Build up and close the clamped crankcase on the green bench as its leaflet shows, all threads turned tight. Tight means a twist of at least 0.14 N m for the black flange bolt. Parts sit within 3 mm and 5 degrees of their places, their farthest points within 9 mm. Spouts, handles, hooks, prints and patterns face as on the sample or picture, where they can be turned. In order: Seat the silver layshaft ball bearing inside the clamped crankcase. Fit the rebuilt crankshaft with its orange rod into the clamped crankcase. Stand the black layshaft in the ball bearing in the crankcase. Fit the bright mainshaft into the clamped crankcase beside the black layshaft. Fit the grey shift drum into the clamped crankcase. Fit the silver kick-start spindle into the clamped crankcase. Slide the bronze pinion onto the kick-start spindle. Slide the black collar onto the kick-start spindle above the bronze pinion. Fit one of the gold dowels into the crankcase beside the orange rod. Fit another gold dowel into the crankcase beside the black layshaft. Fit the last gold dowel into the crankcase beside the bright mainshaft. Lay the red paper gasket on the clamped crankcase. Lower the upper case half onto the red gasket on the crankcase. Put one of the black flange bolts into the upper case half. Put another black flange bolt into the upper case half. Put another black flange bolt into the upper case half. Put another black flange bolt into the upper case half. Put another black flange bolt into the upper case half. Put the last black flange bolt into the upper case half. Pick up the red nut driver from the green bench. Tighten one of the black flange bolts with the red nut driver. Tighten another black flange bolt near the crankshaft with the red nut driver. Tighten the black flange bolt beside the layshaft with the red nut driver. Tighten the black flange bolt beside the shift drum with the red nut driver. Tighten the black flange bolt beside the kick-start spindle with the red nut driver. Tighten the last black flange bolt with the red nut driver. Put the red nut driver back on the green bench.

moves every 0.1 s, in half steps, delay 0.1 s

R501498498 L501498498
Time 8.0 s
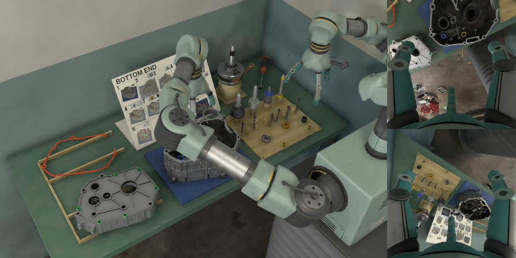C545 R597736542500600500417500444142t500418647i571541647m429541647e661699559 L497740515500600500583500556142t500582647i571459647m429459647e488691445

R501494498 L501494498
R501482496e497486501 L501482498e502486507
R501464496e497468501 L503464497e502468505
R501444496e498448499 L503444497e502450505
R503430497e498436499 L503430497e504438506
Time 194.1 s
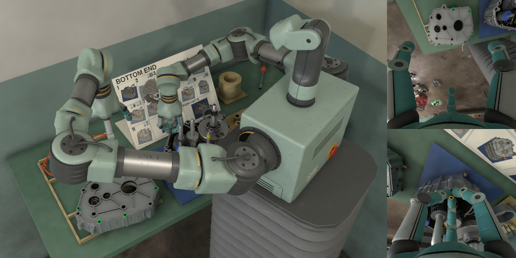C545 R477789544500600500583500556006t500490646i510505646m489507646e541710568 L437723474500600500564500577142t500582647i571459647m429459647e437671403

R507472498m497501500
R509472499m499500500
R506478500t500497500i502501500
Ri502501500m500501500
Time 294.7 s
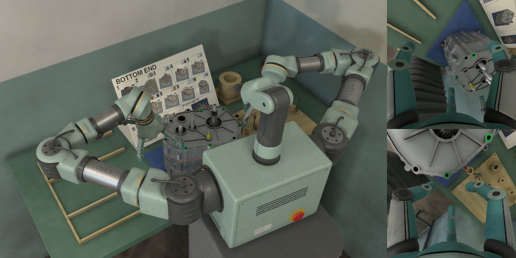C545 R550769539478597506564510576061t500460646i533519646m468519646e634711539 L467768507519596521474484595142t500582646i571459647m429459647e406719445

R498502542496510492500t500503500i499499500m501500500 L394436440484500514500
R498506542496510492500t500506499i492496498m508495498 L392438440484500514500
R498508542496510492500t500499502i503502502m496502502 L391440441484500514500
R496510541496510492500t500503501i500500501m500500501 L392442440484500514500
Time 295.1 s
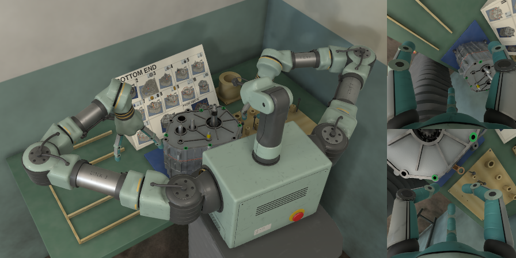C545 R550769546482598505568509572049t500466646i528516645m473516645e631710540 L450759498513598514475490596142t500582646i571459647m429459647e403711432

R496512541496510492500t500503500i496498500m504498500 L391446437486500514500
R496514539497512490500t500501500i501500501m499500501 L394452436486500514500
R496514539497510490500t500504499i496497499m504498499 L399458438487500512500
R496516539497510490500t500512496i487493495m512493495 L412464444488500510500
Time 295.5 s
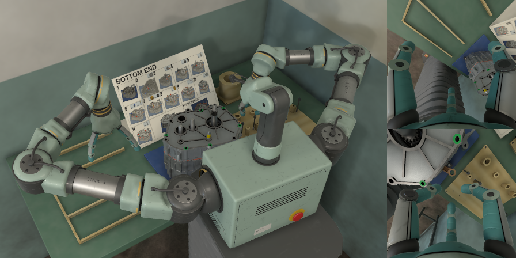C545 R549771553487599503573507568044t500469646i525515646m475514646e627710542 L432750488506600507475495597142t500582646i571459647m429459647e402706421

R496518539496510492500t500504500i497498500m503498500 L433472456491500507500
R498520540496510492500t500502502i499500502m501500502 L455480471494500506500
R499522538498510493500t500500502i502501503m498501503 L476488483
R500522536498510493500t500504499i494497498m506497498
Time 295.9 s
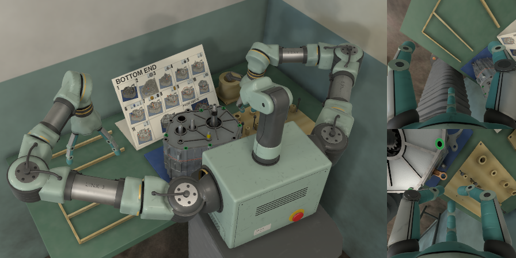C545 R549775560492600502577505564033t500475646i521512646m479512646e622711544 L419746481501600501475499597142t500582646i571459647m429459647e402703413

R498526533499510491500t500501500i500500501m500500501
R499530532497512490500t500504501i497498501m503498501
R498536529497510490500
R499542527498510493500t500504500i497498500m503498500
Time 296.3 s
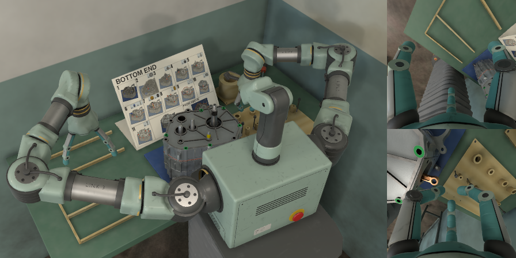C545 R548779566497600501581502559027t500478647i519511647m481511647e617712546 L419745480500600500475500597142t500582646i571459647m429459647e402703413

R499552519t500508497i489494495m510494495
R503560510t500501500i499500500m501499500
R503568503
R503566499i504502502
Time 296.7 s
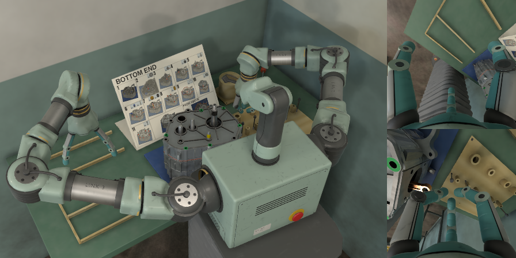C545 R548787569500600500583500556013t500484645i512507645m488507645e615716547 L419745480500600500475500597142t500582646i571459647m429459647e402703413

R501556498
R501542498
R501526498
hold
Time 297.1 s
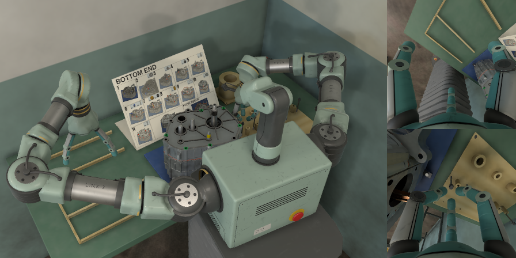C545 R548797569500600500583500556020t500482647i515509647m484509647e614722547 L419745480500600500475500597142t500582646i571459647m429459647e402703413

R503504499
hold
hold
hold
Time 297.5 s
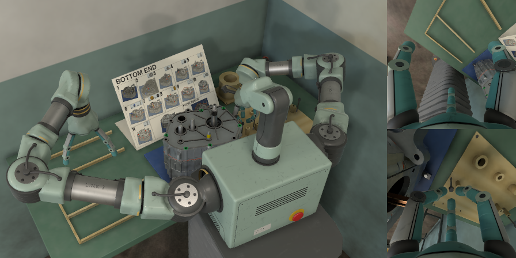C545 R548798569500600500583500556020t500482647i516509647m484509647e614722547 L419745480500600500475500597142t500582646i571459647m429459647e402703413

hold
R501506498
R501516498
R501530498
R501538498
R503536499
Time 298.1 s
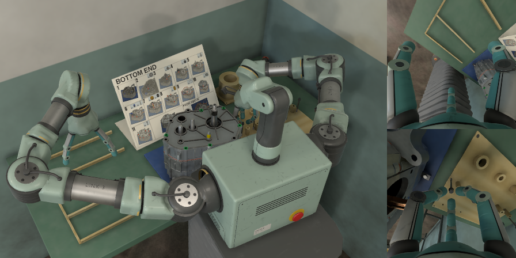C545 R548801569500600500583500556020t500482647i516509647m484509647e613725548 L419745480500600500475500597142t500582646i571459647m429459647e402703413

R503528499t500505500i496498500m504498500
R503518499m505498500
R501510498t500506500i496497500m505497500
Rt500505500i495497500m505497500
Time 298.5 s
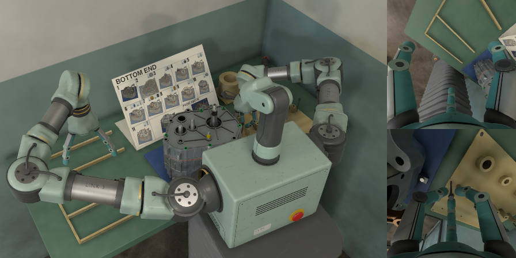C545 R548806569500600500583500556015t500485647i513508647m487508647e613727548 L419745480500600500475500597142t500582646i571459647m429459647e402703413

Rt500505500m505497500
R503500499t500506500i495497500m505497500
Rt500506500i495497500m505497500
Rt500502499i497498498m504498498
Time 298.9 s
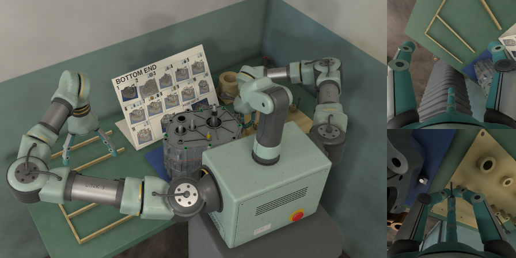C545 R548806569500600500583500556004t500491647i509505647m492505647e613727548 L419745480500600500475500597142t500582646i571459647m429459647e402703413

Rt500504496i492496494m508495494
R503496499t500507494i488494491m512493491
R501486498i489494493m511494493
R501470498i490495494
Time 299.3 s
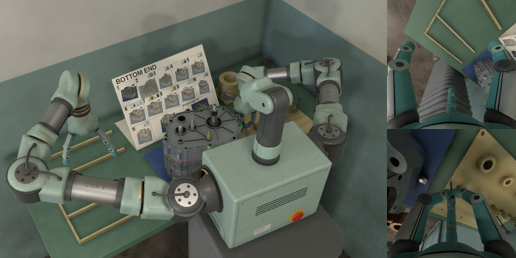C545 R548807569500600500583500556001t500492646i508504646m492504647e613727548 L419745480500600500475500597142t500582646i571459647m429459647e402703413

R501448498t500507497m511495494
R503430499
R501416498500500500500
R501408498
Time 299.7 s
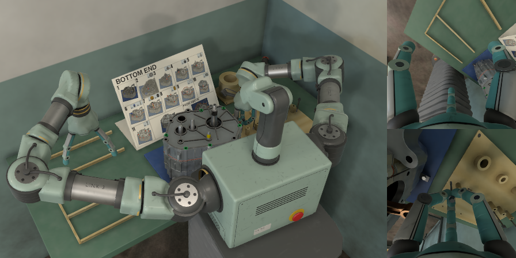C545 R548801569500600500583500556001t500492646i508504646m493504647e613724547 L419745480500600500475500597142t500582646i571459647m429459647e402703413

R497396497
R491384495
R479374488
R464370481
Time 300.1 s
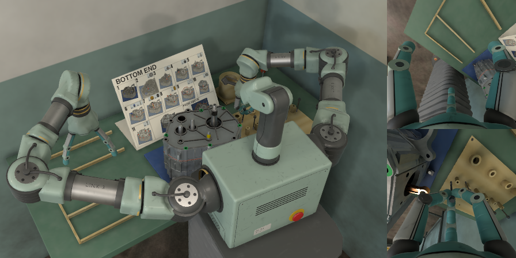C545 R548786569500600500583500556001t500492646i508504646m493504647e614715547 L419745480500600500475500597142t500582646i571459647m429459647e402703413

R444374471
R428382465
R411396457
R403408452 L501498498
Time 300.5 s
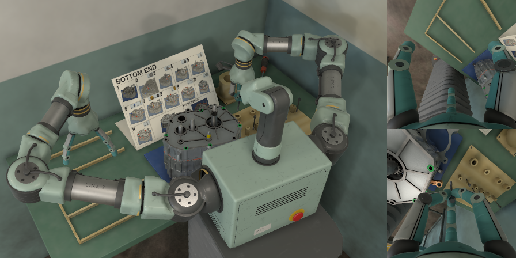C545 R540766565500600500583500556001t500492646i508504646m493504647e609704547 L419745480500600500475500597142t500582646i571459647m429459647e402703413

R394424447
R387436442
R383452436
R380464431i489496494m512496493
